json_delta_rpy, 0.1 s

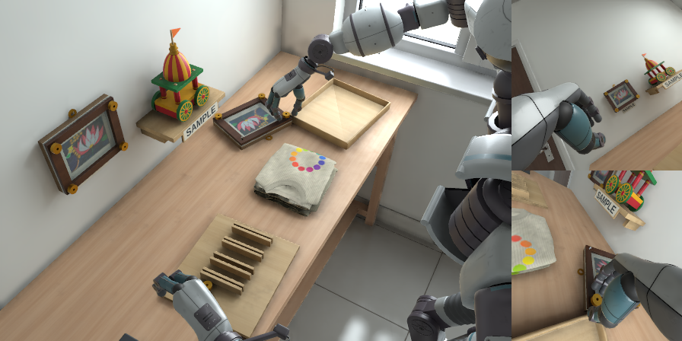R 746 -371 54, -1 -1 -100, 72 69 -1, 36, tips 21 30 153, 34 86 154, 9 87 154. L 533 472 246, 75 -15 -64, -63 13 -77, 24, tips 21 -35 153, 30 -80 155, 6 -80 155. Base. Camera 115 820 1112, 38 -60 -71, -85 -53 -1

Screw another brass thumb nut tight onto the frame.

{"right": {"position": {"x": -0.4, "y": -0.7, "z": 0.1}, "rotation": {"roll": 0.5, "pitch": 0.0, "yaw": 5.0}}, "left": {"grip": 0.20}}
